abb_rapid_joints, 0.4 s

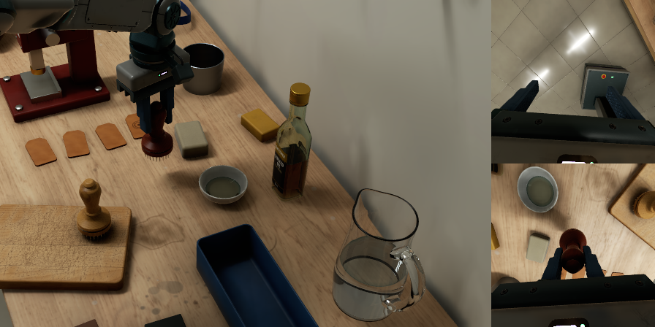R joints -37 125 79 -50 61 110, 540 -650 133, -1 -1 -100, -86 51 1, 31. L joints -19 144 122 130 -47 26, 450 377 194, 0 0 -100, 0 -100 0, 110. Torso joints 712. Camera -313 -1050 903, 71 20 -68, 32 -95 5
T_ROB_R: MoveAbsJ [-36.6,125.5,78.9,-49.7,60.7,110.5], vmax, fine, tool0;
T_ROB_R: g_MoveTo 31.4;
T_ROB_L: MoveAbsJ [-18.8,143.8,122.4,130.2,-47.0,25.6], vmax, fine, tool0;
T_ROB_L: g_MoveTo 110.0;
Set_torso [711.8];

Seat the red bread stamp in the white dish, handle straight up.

T_ROB_R: MoveAbsJ [-48.1,125.0,56.8,-38.2,65.4,88.5], vmax, fine, tool0;
T_ROB_R: g_MoveTo 0.0;
T_ROB_L: MoveAbsJ [-18.8,143.9,122.4,130.2,-47.0,25.6], vmax, fine, tool0;
